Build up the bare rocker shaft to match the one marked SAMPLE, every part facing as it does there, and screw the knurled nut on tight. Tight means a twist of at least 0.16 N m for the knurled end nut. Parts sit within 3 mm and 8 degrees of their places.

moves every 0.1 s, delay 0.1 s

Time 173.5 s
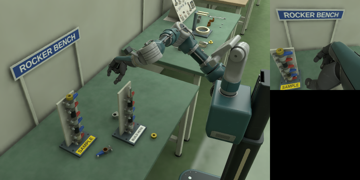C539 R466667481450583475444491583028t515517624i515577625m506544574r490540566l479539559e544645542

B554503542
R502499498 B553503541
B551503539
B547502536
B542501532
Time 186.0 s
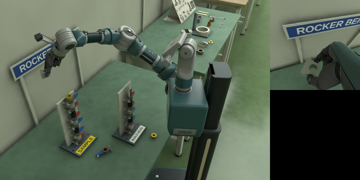C539 R396666493462587470461515591015t515526624i515569625m506545562r490543556l478542550e485647536

B499500499
B497503496
B493509489
B487517480
B481524470
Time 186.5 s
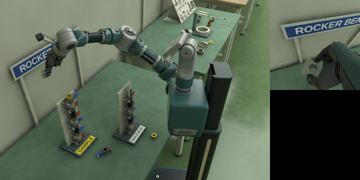C539 R398667495461587470463515592015t515526624i515569625m506545562r490543556l478542550e490647535

B477530463
B473536455
B469541449
B465546443
B463551439
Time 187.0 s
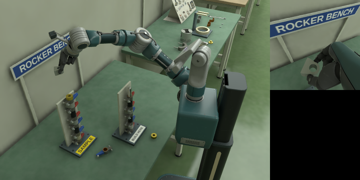C539 R415666501457587477477515596015t515526624i515569625m506545562r490543556l478542550e513647525

B461554434
B459557431
B458558429
B458559428
B458559428
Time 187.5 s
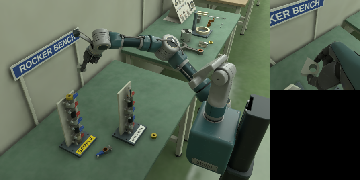C539 R443666504453587488502515599015t515526624i515569625m506545562r490543556l478542550e545647504

B458558429
B460556431
Rt500515496i503484496 B462554434
R500500499 B464550439
B466545444
